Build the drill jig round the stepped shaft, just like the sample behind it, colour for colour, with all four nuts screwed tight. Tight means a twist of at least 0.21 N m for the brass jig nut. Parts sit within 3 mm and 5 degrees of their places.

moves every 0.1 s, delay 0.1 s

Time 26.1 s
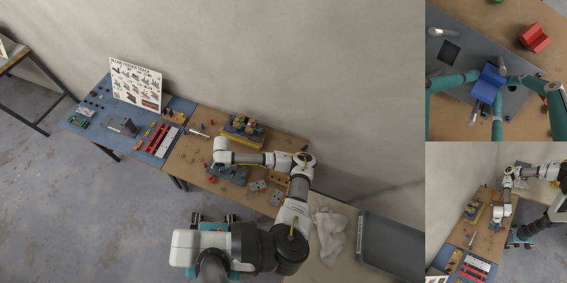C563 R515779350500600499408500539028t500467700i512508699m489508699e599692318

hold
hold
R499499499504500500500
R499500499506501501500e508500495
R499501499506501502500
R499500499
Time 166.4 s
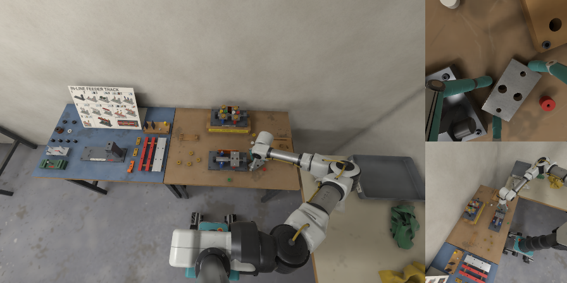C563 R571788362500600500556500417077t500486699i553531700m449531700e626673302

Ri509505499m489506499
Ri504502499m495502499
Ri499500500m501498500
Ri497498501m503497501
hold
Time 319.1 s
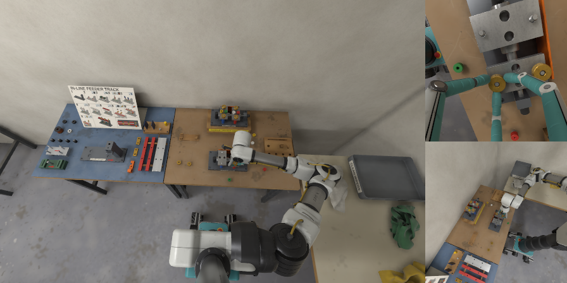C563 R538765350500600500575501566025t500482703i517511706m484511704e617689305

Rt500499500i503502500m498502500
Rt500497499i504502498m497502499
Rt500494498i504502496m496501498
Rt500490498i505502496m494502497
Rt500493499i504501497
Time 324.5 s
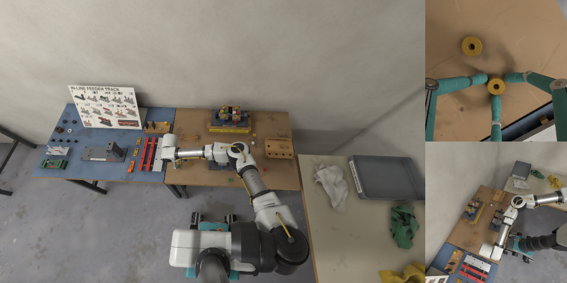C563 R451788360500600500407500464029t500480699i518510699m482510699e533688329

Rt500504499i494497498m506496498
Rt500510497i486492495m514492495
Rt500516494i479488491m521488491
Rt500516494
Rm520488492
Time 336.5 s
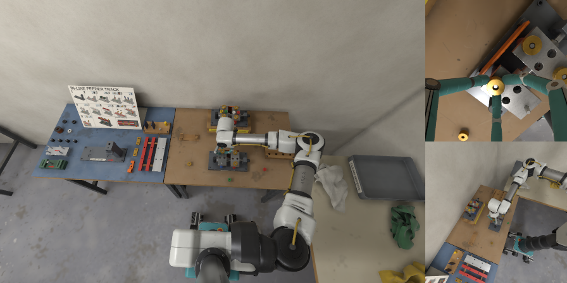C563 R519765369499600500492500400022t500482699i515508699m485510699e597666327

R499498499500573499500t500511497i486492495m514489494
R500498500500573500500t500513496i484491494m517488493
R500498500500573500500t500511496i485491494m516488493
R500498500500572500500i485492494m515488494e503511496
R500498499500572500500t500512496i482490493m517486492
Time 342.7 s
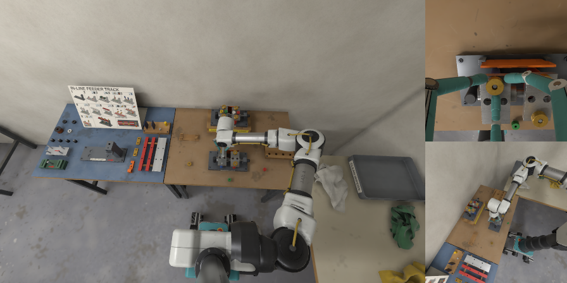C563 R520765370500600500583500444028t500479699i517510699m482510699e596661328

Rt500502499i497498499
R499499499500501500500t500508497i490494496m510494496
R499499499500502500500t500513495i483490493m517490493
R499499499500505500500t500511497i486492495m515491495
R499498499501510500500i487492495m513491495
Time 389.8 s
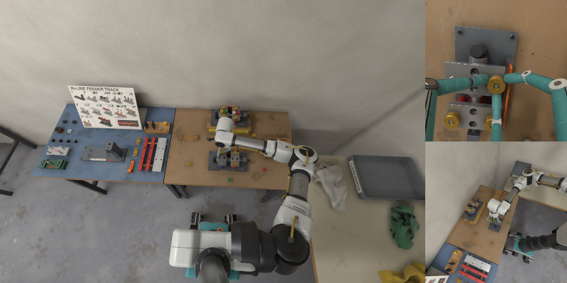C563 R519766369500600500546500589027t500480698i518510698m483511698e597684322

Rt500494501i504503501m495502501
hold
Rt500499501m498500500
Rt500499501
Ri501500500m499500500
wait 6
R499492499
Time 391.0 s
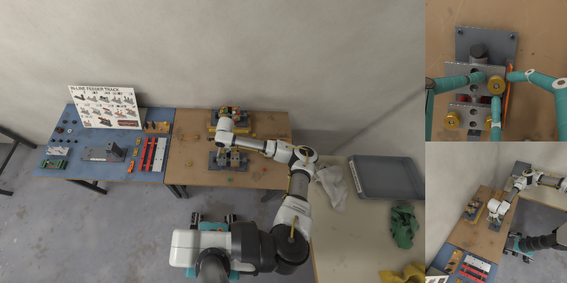C563 R519766369500600500546500589039t500474700i523513699m478513699e597684322

R498485499
R495479499501496500500
R488478497500490500500
R474484493500477500500e487488511
R457491489500463500500
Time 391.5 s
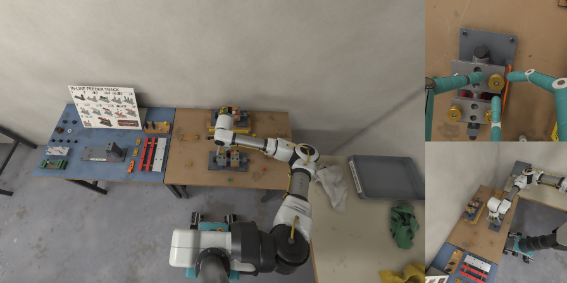C563 R516759369500600500536500593039t500474700i523513699m478513699e596681324

R441501486500448500500
R430510484500439500500
R425524482500434499500e440506517
R424537482501433500500e436510513
R427546482500435500500e434513508
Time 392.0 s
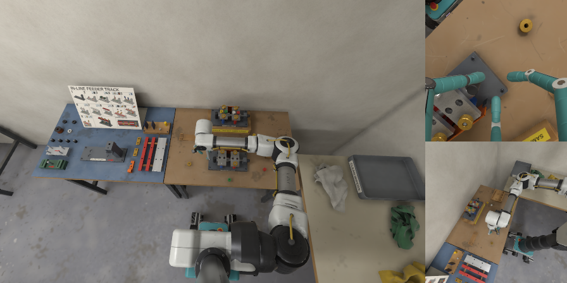C563 R488765362501600500452501588039t500474700i523513699m478513699e573681332

R434549484500440501500e437514503
R449540487501453501500e450513499
R465529491501467501500
R481514495501482501500
R492506497
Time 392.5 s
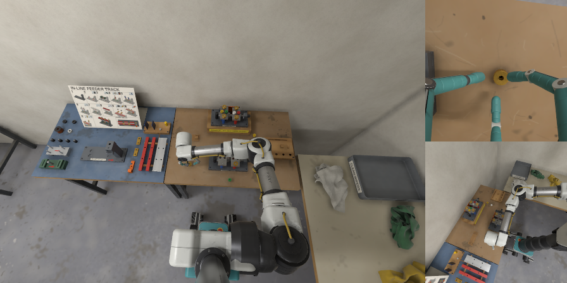C563 R468782358500600500408500540039t500474700i523513699m478513699e553686333

hold
hold
hold
R499504499t500501500i499500500m501500500
R499510499t500505499i494497499m506497499
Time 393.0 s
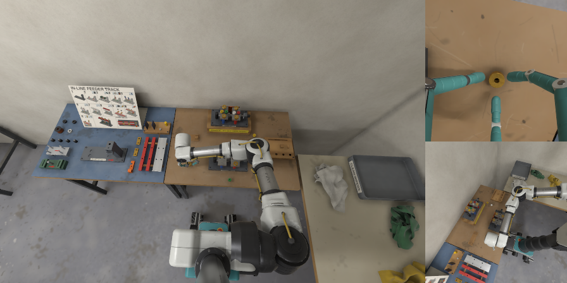C563 R468782358500600500408500539039t500474700i522513699m478513699e553686332

R499514498t500501500i499500500m500500501
R499514499m499501500
R499509499
hold
hold
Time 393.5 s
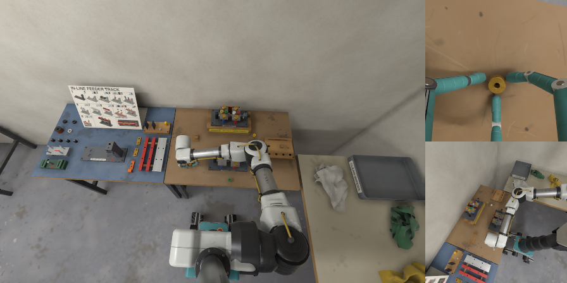C563 R468787358500600500408500539037t500475699i521513699m478513699e552689331

hold
Rt500503500i498499500m501499500
Rt500505500i496498500m503498500
Rt500505500
Rt500505500i496498500m503498500
Ri497498500m503498500
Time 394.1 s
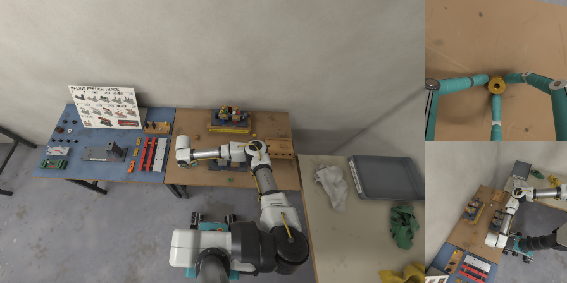C563 R467788357500600500408500539028t500481699i517511699m481511699e552689331

Ri497498500m503498500
Ri500499500m499500500
Rt500507498i492495497m507496498
Rt500514495i484490493m516491494
Rt500517494i479487491m520488492
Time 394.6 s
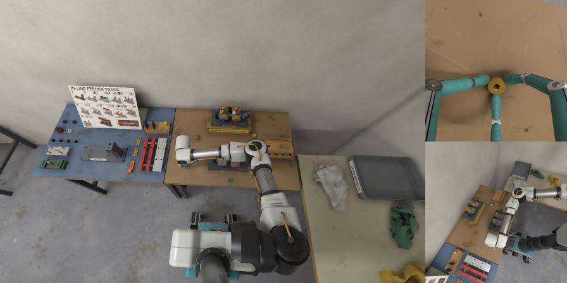C563 R467788357500600500408500539023t500484699i515510699m483510699e552689331

Rt500515495i481488493
Rt500515495i481488492m520489492
R499498499t500510497i487491495m514493495
R501494499500496500500
R504487499500490500500
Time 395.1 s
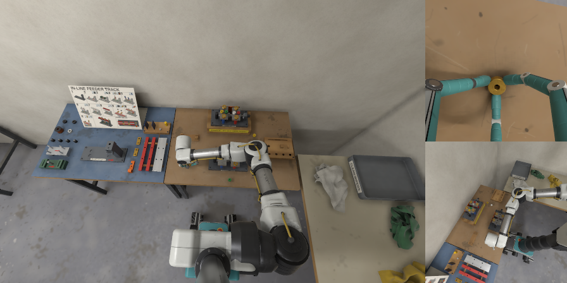C563 R468787357500600500407500538022t500484699i515510699m484510699e552689331

R512475498500478500500m514492495
R520463497500464500500
R528453496500451500500e533460512
R533449495500441499500
R536450495500436499500t500512496i484490494m516491494
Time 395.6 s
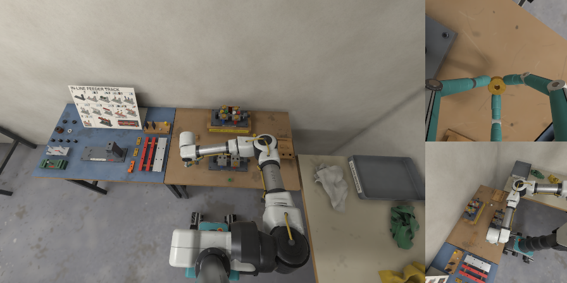C563 R477772356499600500401499484022t500484699i515510699m484509699e564677335

R537455495500434499500t500514495i482489493m518490493
R537466495499434499500t500515495i480487492m520488492
R536477495499434499500e534471497
R536488495499434499500t500515495m521488492e532477495
R536494495500434499500m521489492e533480493
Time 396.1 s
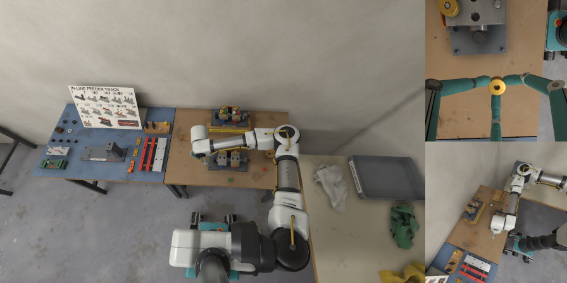C563 R493759354500600500459500409022t500485698i515510699m484509699e579662335

R536498495500434500500e533486491
R537499495500434500500e532486490
R536499495499434499500
R536498495500434499500
R534499495500437499500
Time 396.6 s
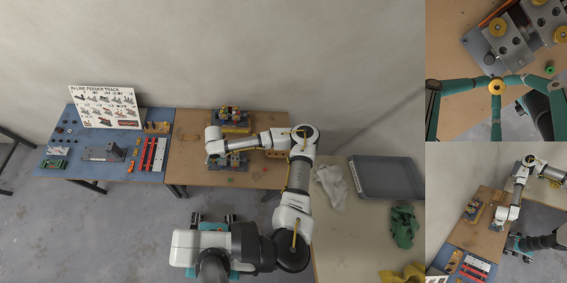C563 R508758353500600500553500415022t500485698i515510699m484509699e592656331

R531500496500443500500
R524504496500456500500
R516506497500469500500e514495493
R507505498500483500500e506497497
Rt500509497i487491495m514493495
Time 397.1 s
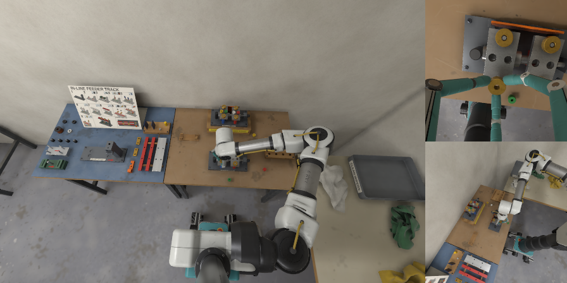C563 R518759352500600500592500462022t500485698i515510699m484509699e600652327

R499500499
hold
Rt500510497i486491495m515492495
hold
R498502500499500499500
R497504500498500499500
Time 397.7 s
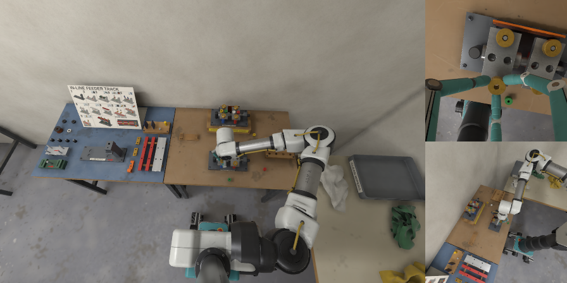C563 R518759352500600500593500463022t500484699i515509699m484510699e599652327

R497506500
R498505499
R499505499
R500504499
R499505499
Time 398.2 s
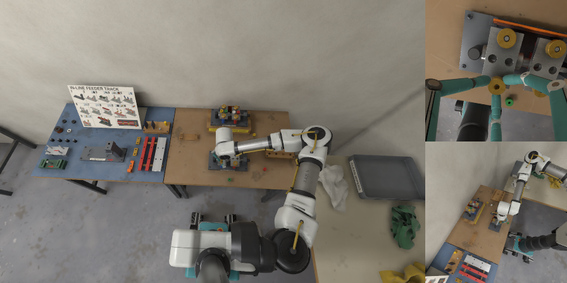C563 R518762352501600498593499463022t500484699i515509699m484510699e598654328

R499504499
R499503499500500500500
hold
Rt500512497i483490494m517491494
Rt500514496i481489493m519490493
Rt500516494i479487491m521488491
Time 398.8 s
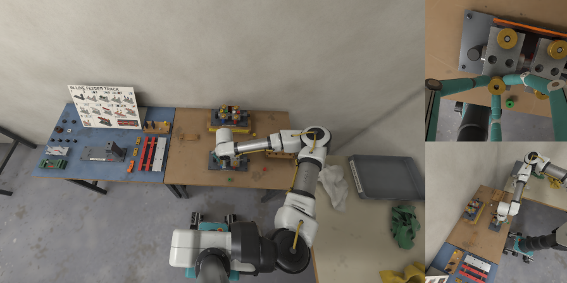C563 R518763352500600498593499463022t500484699i515509699m484509699e598655328

R499500499500502500500t500515495i480488492m521489492
R500500499500510500500m520489492
R500500499500520500500t500515495i479487492m521488492
R500501499501535500500
R500501499501548500500
R499500498501560500500e506511496
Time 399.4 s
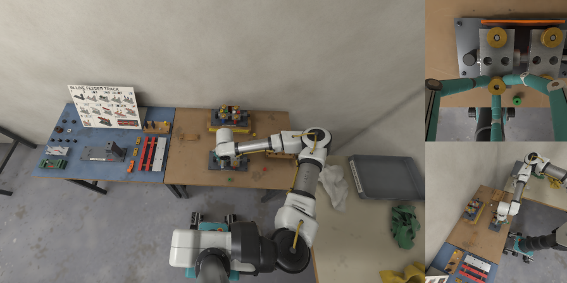C563 R518763352500600499575500434022t500484698i515509699m484510698e600657327

R499500498501567499500
R499501498501570499500
R499501498500571499500e503513497
R499500498500571500500i478489491m519487492
R499500498500572500500
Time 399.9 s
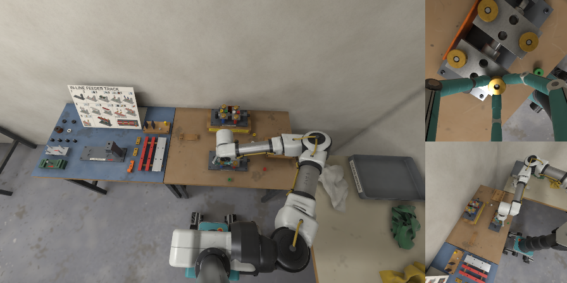C563 R518763352500600500483500401022t500484698i516509699m485509698e601662326

R499501499500572500500
R498501498500572500500e503514496
R498500499500572500500
R498500499500572500500
R498500499500572500500
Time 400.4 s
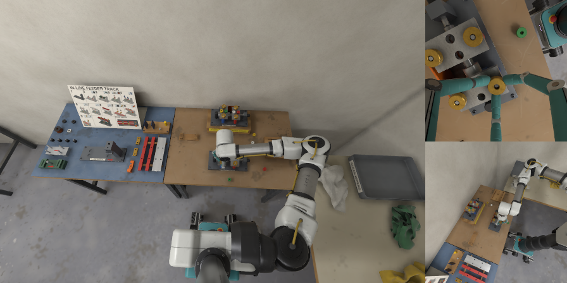C563 R518763352500600500406500467022t500484699i515509699m485509698e602668324

R498500499500572500500
R498501499500572500500e502515495
R498501500500572500500
R498500500500572500500
R499500500500572500500
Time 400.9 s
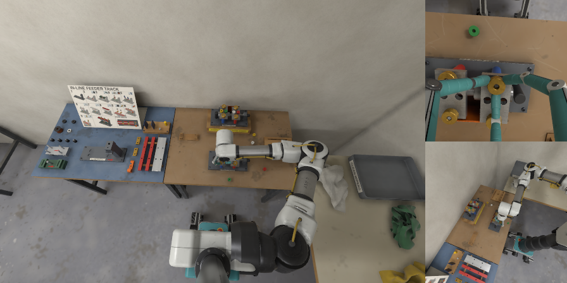C563 R518763352500600500425500566022t500484699i515509698m484508698e603675322

R499500500501572500500e503517493
R499500500501572500500
R499500500500571500500
R499501500500572500500e501517493
R499500500500572500500
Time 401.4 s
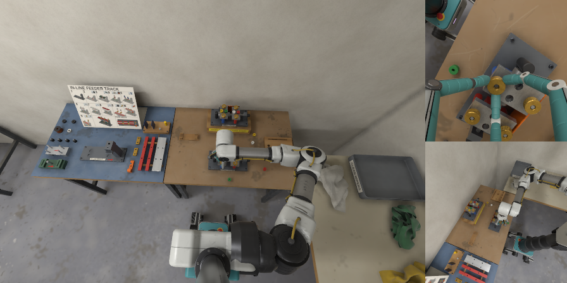C563 R518763352500600500521500598022t500484699i515509698m484508698e603682320

R499500500500572500500
R500501500500572500500e501518491
R500501499500568500500
R500500499500548499500
R500500499500526499500
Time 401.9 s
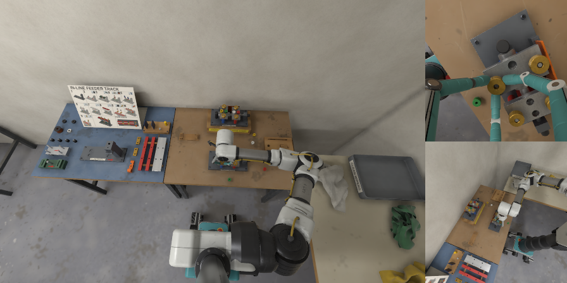C563 R518764352500600500593500536022t500484699i515509698m484508698e603689317

hold
hold
hold
R500501499501497500500t500512496i484491494m516492494
R500501499500491500500t500504499i494497498m505497498
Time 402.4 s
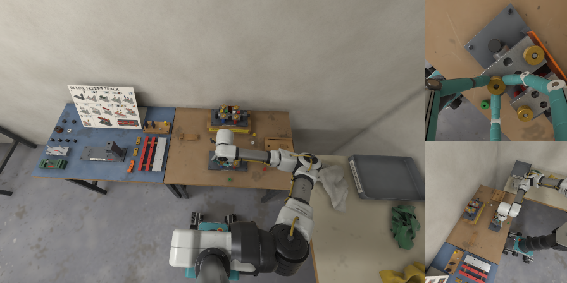C563 R518764352500600500596500529022t500483699i515509698m484508698e603690317

R500501499500477500500t500499500i501500500m499500500
R500500499500461500500t500499500i501501500m499501500e503488504
R500500499500446500500t500499500i502501500m499502500
R499499499500435500500t500499500i502501500m498502500
R499499499500430500500t500498500i502500500e503481506
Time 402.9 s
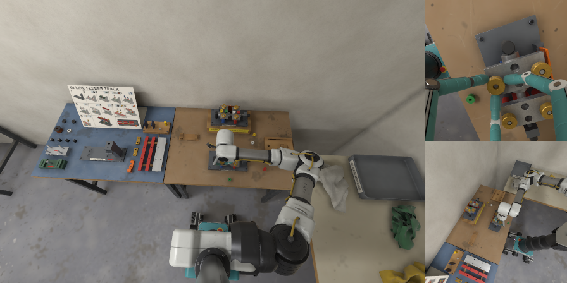C563 R519764352500600500564500577028t500480699i517511699m482510698e603685318

R499499499500428500500
R499498500500427500500t500498500i501500500
R499498499500427500500t500498500i502501500m499501500
R499499499500427500500m499501501e500482506
R498499499500427500500i501501501m499501501
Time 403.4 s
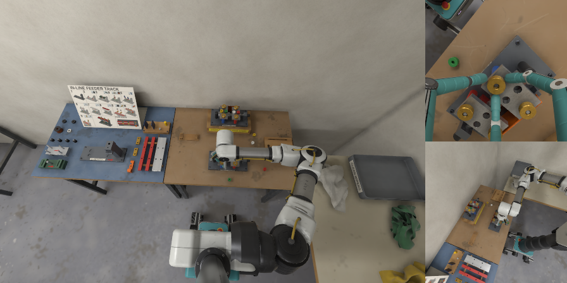C563 R518764352500600500462500592033t500477699i520511699m480511699e604678321

R499499499500427500500
R499498499500427500500t500499500i501500500m500501500e500482505
R499498499500427500500
R499499499500427499500
R498499499500427500500
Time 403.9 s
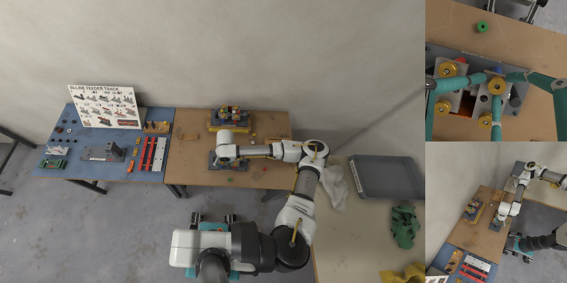C563 R518764352500600500400500509035t500476699i521512699m480512699e603671323

R499499499500428500500e498485504
R499499499500428500500
R499499499500427500500
R499499499500427500500e497484504
R499498499500427500500
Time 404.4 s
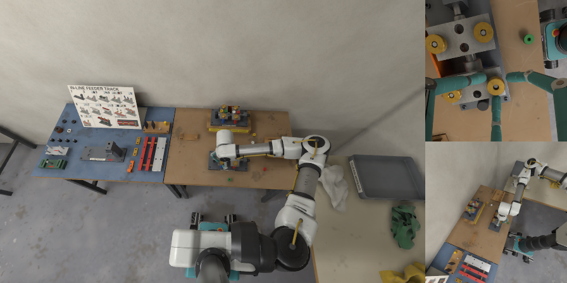C563 R518764352500600500445500416035t500476699i521512699m480512699e602664325

R499498499500427500500
R499498499500427500500
R499499499501427500500e497485503
R499499499501427500500
R499499499500427500500
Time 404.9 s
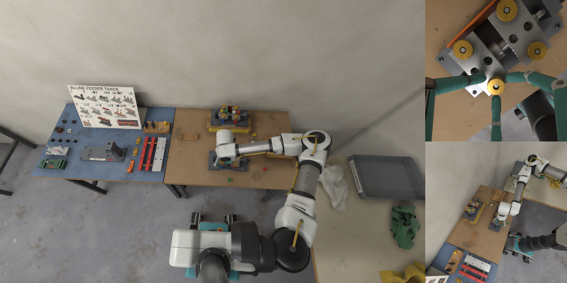C563 R518764351500600500549500413035t500476699i521512699m480512699e600658327

R499499499500431500500
R499499499500452500500
R499499499500475500500
hold
hold
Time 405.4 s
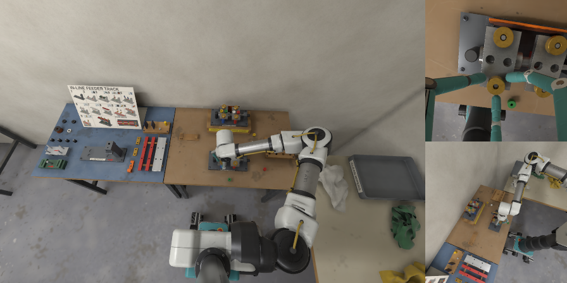C563 R518764351500600500591500459035t500476699i521512699m480512699e599655327

hold
Rt500502500i498499500m502499500
Rt500504500i496498500m504497500
hold
R499499499500501500500t500504500i496498500m504498500
Rt500504500i497498500m503498500
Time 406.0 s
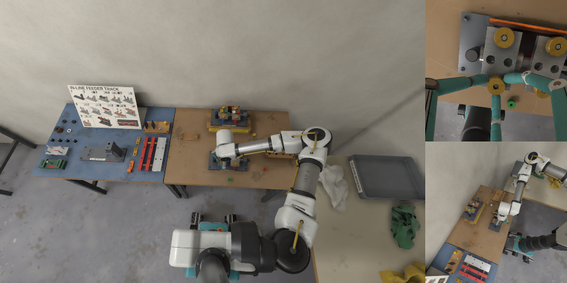C563 R518764352500600500591500459027t500480699i517510699m483510699e599655327

R499499499500502500500t500503499i495498499m506497498
R499499499500505500500t500507497i489494496m512493495
R499499499500510499500t500511496i485492494m516491494
R499499499501524499500
R499499499501539500500e503505498
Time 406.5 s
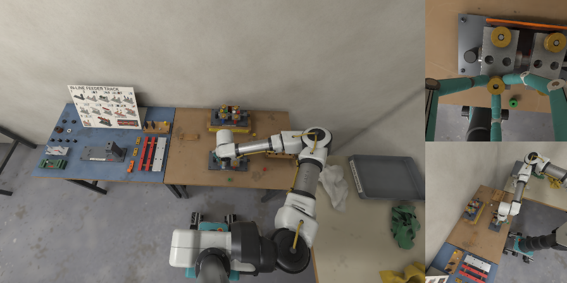C563 R518764351500600500585500448023t500482698i516508699m485509699e599656327

R499499499501554500500i485493495m515490494
R500499499500564500500i484493494
R499499499500570500500t500511497m515489494
R500499499500572500500i483492494e505513496
R499499499500572500500t500513496i481491493m518488493
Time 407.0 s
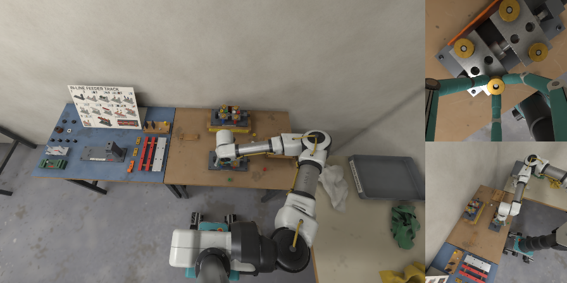C563 R518764351500600500511500401022t500482698i516508698m485509699e601661326

R499499499500572500500t500515495i479490492m520487492
R499499499500572500500
R500499499500572500500e505514495
R499499499500572500500
R499499499500572500500
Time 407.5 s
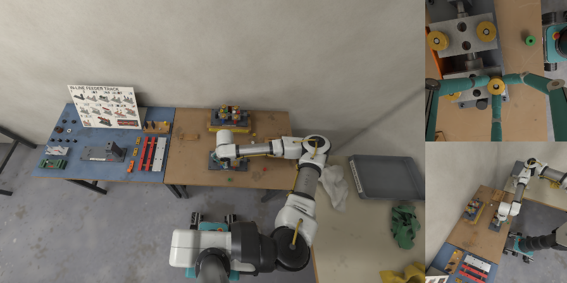C563 R518764351500600500418500443022t500483698i515508698m485509699e602666324

R499499499500572500500
R499499499500572500500i479491492m519486492e503514495
R499499499500573500500
R499499499500573499500
R499499499500572500500
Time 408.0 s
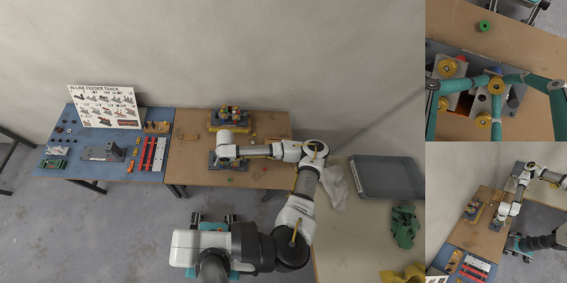C563 R518764351500600500411500545022t500483698i515508698m485509699e603673322

R499499499500572500500e503514494
R499499499500572500500
R499499499500572500500
R499499499500572500500
R499499499500572500500e502516493
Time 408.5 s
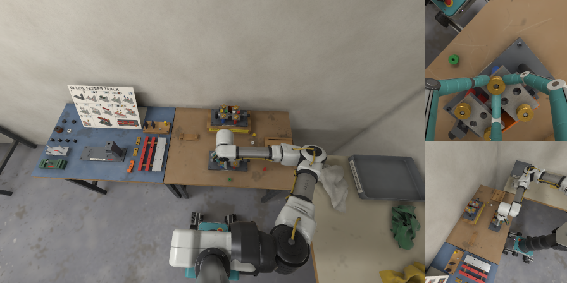C563 R518764351500600500497500600022t500483698i515508698m485509699e603681320

R499499499500572500500
R499499499500572499500
R499499499500572499500e500517493
R499499499501569500500
R499499499501549500500
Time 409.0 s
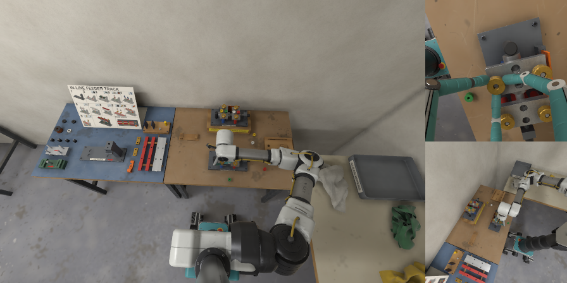C563 R518764351500600500586500551022t500483698i515508698m485509699e603688317

hold
hold
hold
hold
R499499499500497500500t500511497i484493494m515489494
R499499499500492500500t500504499i494498498m505496498
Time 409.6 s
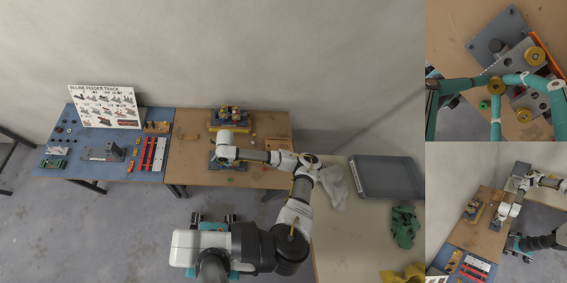C563 R518764352500600500595500531022t500483698i515508698m485509699e603690316

R499499499500478500500t500499500i501500500m499500500
R499499499500462500500t500499500i501500500m499501500e502488504
R499499499500446500500t500498500i502500500m499501500
R499499499500436500500t500498500i502500500m499502500
R499498499500430500500m499501500e503481506
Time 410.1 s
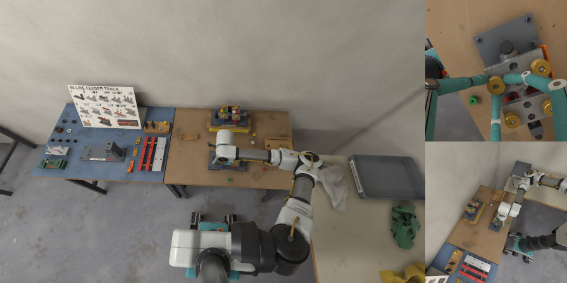C563 R518764352500600500570500572027t500480698i517510699m483510699e603685318

R499499499500428500500i502501500m498502500
R499498500500428500500t500499500i502502500m498501500
R499499499500428500500t500498501e501481506
R499499499500427499500i501501501
R499499499500427499500m499500501
